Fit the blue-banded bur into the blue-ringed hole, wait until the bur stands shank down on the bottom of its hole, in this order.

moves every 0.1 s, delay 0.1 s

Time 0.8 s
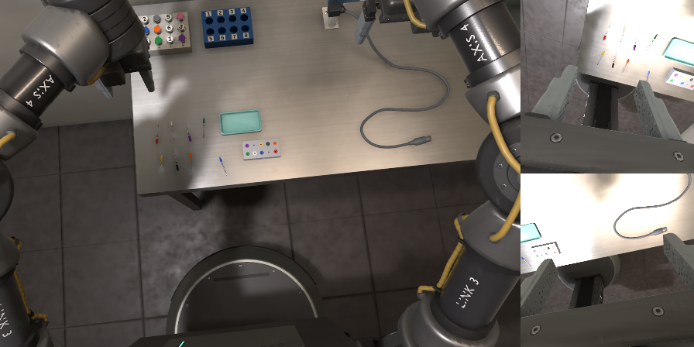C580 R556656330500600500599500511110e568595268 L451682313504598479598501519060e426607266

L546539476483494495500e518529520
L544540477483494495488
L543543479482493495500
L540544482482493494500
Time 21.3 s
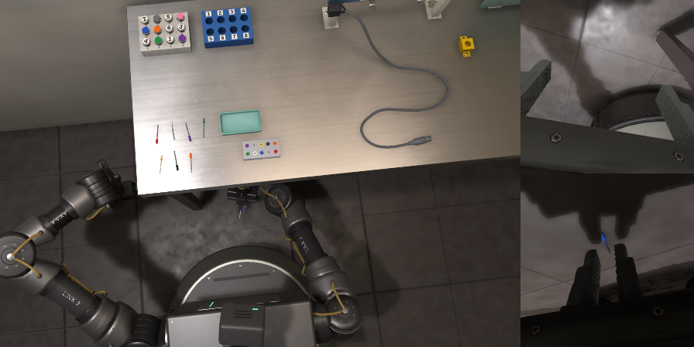C580 R486930285492584446599500485017e524833283 L400841285501600493598500519110e362752245

R500500500
R500501500
R500503500
R500503500
R500503500
R500503500
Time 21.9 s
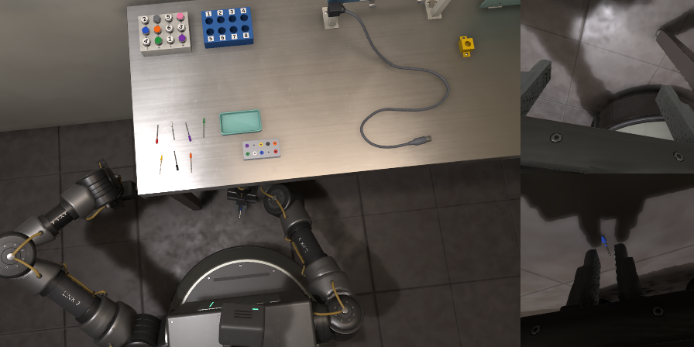C580 R486931285492584446599500485017e523833282 L400841285501600493598500519110e362752245

R500503500
R500503501
R500503500
R500503500
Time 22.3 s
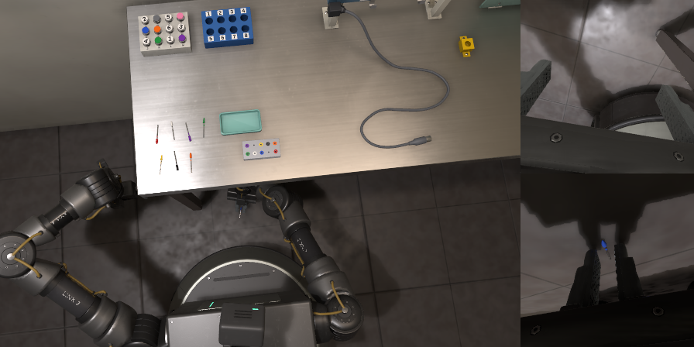C580 R486932285492584446599500485017e521834281 L400841285501600493598500519110e362752245

R500503500
R500503500
R500504500
R500500500
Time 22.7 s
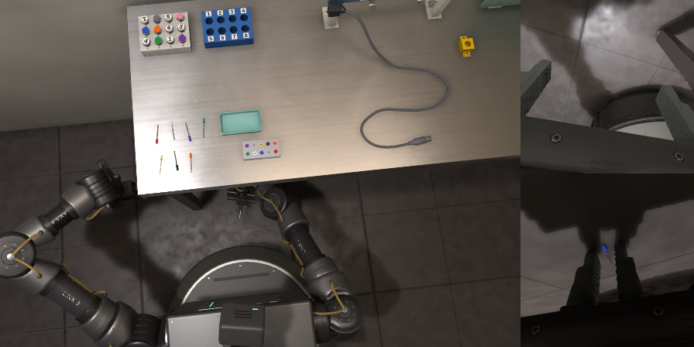C580 R486933285492584446599500485017e520835280 L400841285501600493598500519110e362751245

hold
hold
hold
hold
hold
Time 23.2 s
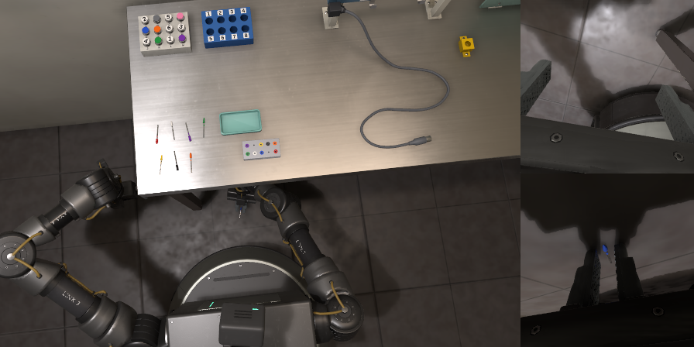C580 R486933285492584446599500485017e521835280 L400841285501600493598500519110e362752245

R500500500500500500483
hold
hold
hold
hold
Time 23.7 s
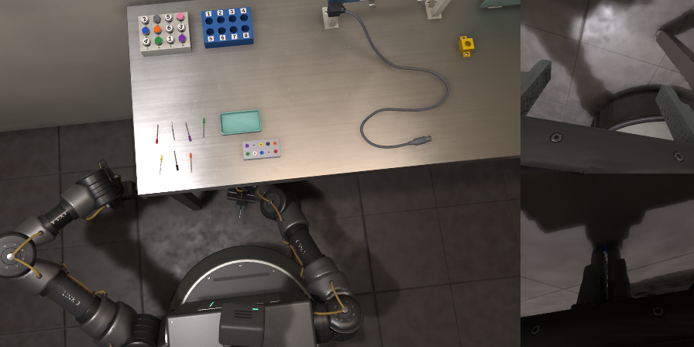C580 R486933285492584446599500485004e521835280 L400841285501600493598500519110e362752245

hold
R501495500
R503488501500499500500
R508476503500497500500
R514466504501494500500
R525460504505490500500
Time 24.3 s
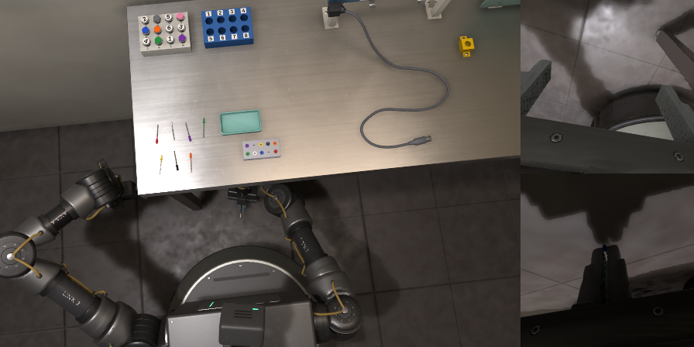C580 R488927285493584446599500488004e528829286 L400841285501600493598500519110e362752245

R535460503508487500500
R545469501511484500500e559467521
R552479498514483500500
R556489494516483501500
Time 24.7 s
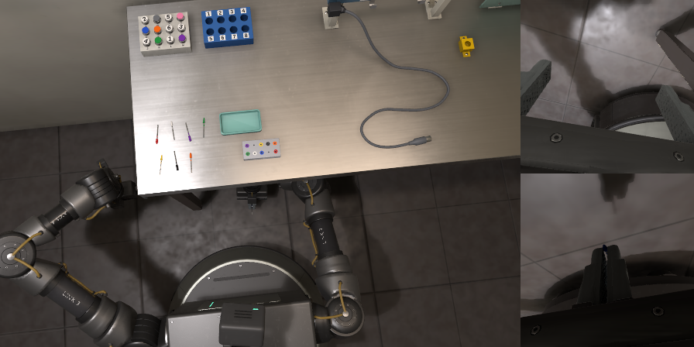C580 R503914286502591458600501507004e551817295 L400841285501600493598500519110e362752245

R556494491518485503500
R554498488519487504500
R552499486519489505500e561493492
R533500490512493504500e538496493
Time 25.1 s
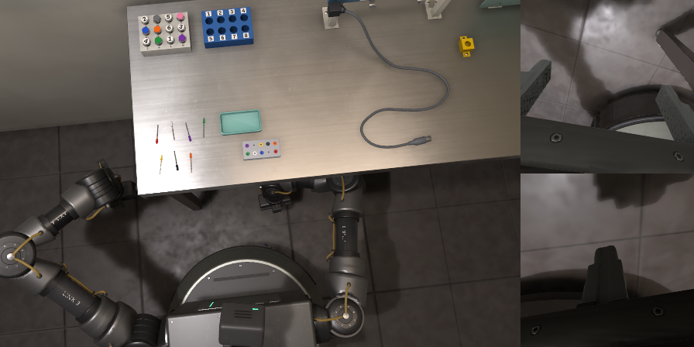C580 R524912283505598483597500526000e576813294 L400841285501600493598500519110e362752245

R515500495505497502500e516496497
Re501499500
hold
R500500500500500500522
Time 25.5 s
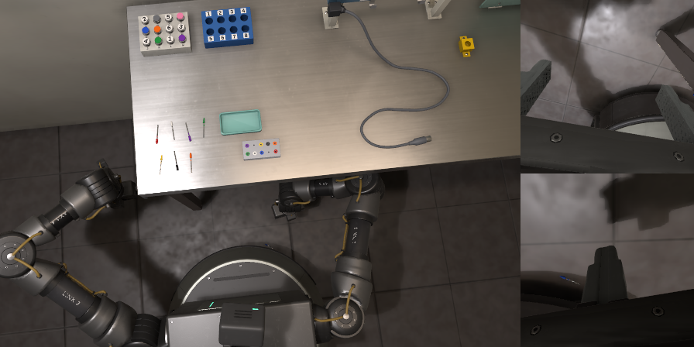C580 R531912281502600491595500530000e581812294 L400841285501600493598500519110e362752245

R498501499500497500500
R495503497501492500540
R492506494501484500535
R490509491501476500540
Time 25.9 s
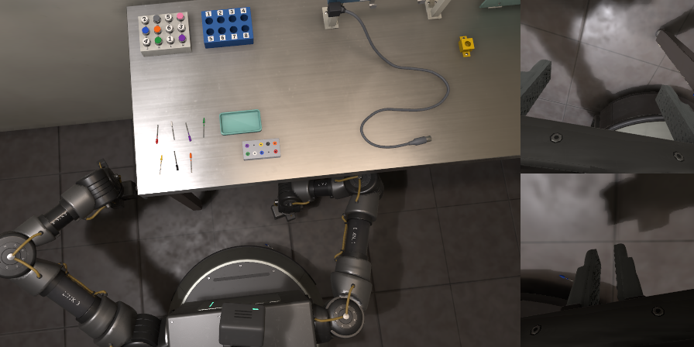C580 R529912280503600492593500537031e578813294 L400841285501600493598500519110e362752245

R488512489501471501528
R488513487501469501536e477507502
R487514485501469501500
R487514484501469501530
